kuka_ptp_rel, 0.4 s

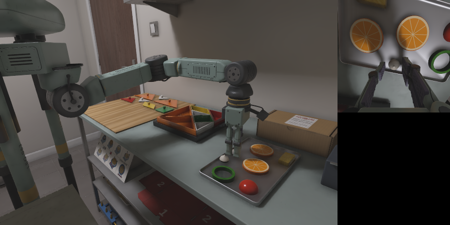R joints -32 100 91 92 80 89 -15, 758 -134 33, 0 0 -100, -70 -71 0, 42. Torso joints 619. Base. Camera 471 -673 369, 12 94 -33, 99 -15 -6

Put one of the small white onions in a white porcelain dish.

PTP_REL {A1 0.02, A2 -0.33, A3 0.44, A4 0.12, A5 0.35, A6 -0.44, A7 -0.07}
